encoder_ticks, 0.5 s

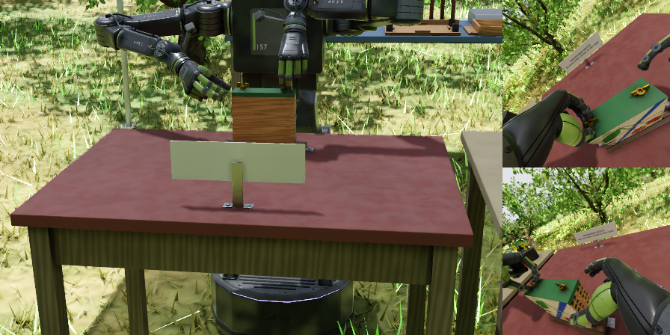R joints 76 75 -88 132 55 -18 97, 416 -108 165, -1 87 -49, 100 1 0, 84, tips 15 -3 125, 23 96 126, 6 97 125, -10 40 66, -21 39 60. L joints 103 34 -89 127 68 -92 94, 412 68 184, -2 -2 -100, -100 -2 2, 14, tips 15 -33 124, 24 -61 126, 6 -61 125, -10 -40 66, -21 -39 60. Torso joints 354. Base. Camera 2342 302 616, -93 -16 -32, -17 99 -2
2909,2898,1042,3547,2671,1840,3152,84,15,-3,125,23,96,126,6,97,125,-10,40,66,-21,39,60,3224,2432,1039,3492,2824,1000,3117,14,15,-33,124,24,-61,126,6,-61,125,-10,-40,66,-21,-39,60,354,0,0,2048

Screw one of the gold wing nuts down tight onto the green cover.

2772,2809,1129,3553,2443,1771,3327,38,15,19,125,23,75,126,6,73,126,-10,40,65,-21,39,60,3224,2432,1039,3492,2824,1000,3117,13,15,-33,124,24,-60,125,6,-61,125,-10,-40,66,-20,-39,59,354,0,0,2048
